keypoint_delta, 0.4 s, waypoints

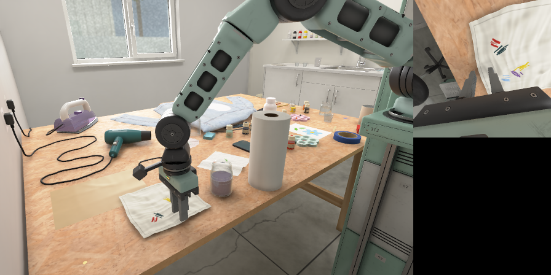R -69 388 482, 1 100 0, -59 0 81, 28. Camera 422, 0 37 93, 100 0 0

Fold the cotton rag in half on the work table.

R500521499501501500501501500
